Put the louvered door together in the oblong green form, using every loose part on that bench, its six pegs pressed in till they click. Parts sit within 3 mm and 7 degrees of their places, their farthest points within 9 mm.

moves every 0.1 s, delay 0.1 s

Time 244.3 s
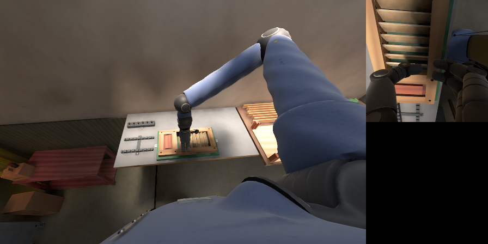C551 R500688354500600499509499400024t500476659i515523660m485523660e588546386 E485550

R459498536497500500500t500503500i500496500m500496500e472500505
R459498536497500500500t500504500i500495500m500495500e470499505
R459498535497500500500t500501500i500499500m500499500e470499505
R458498535497500500500t500501499i500498499m500498499e469502505
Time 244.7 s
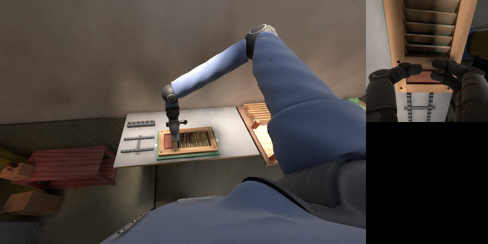C551 R484686369501600494509494401017t500479658i515518660m485518660e576544388 E485550

R459499535497501500500t500499500i500500501m500500501e468505504
R459499535498501500500t500501500i500498500m500499500e466504503
R458500535498500501500t500503501i500499501e464504502
R458499535498500501500t500502500i500499500
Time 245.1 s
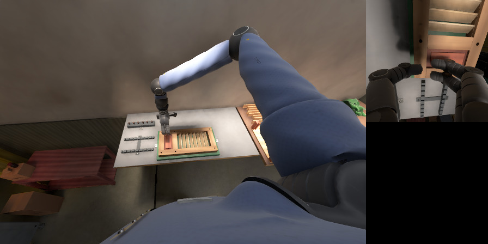C551 R467687385501599489509489401016t500479658i515517660m485518660e561546389 E485550

R459498535498500500500t500502500
R459500534497500500500
R458499534497500500500
R459499535498500500500
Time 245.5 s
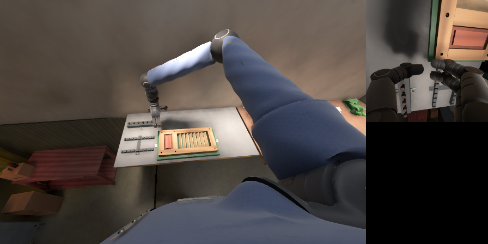C551 R450688400501599484509484402013t500481658i515517660m485517660e543549389 E485550

R461503532498500500500
R467509528
R479514518499501500500
R490516508
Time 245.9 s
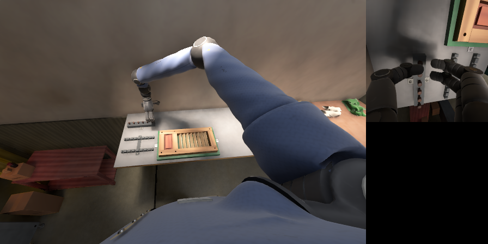C551 R436690413502598480509480402013t500482658i515517660m485517660e523554386 E485550

R497511501
hold
hold
hold
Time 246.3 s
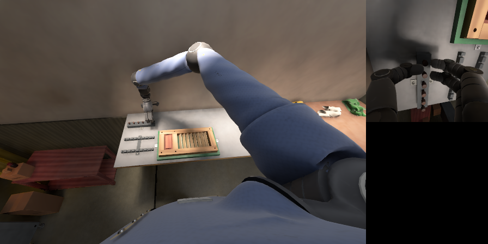C551 R434694415502598480508480402013t500482658i515517660m485517660e518558384 E485550

R500504500
R500509501500499500500e492508497
R500512500e490508497
R499510499
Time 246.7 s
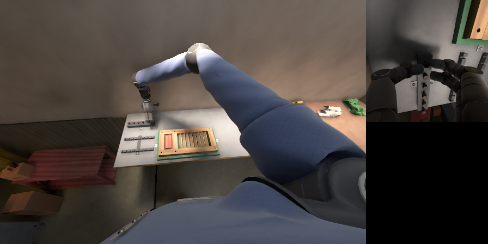C551 R434696415502598480509480403013t500482658i515517660m485517660e518558384 E485550

R500509499
R501509499
R500506499
hold
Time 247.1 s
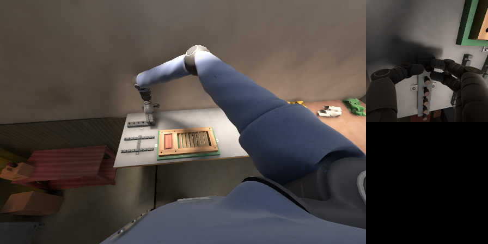C551 R435701415502598480509480403013t500482658i515517660m485517660e516560384 E485550

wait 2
Rt500504500i500495500m500495500
hold
Rt500504500i500495500m500495500
Rt500504500i500495500m500495500
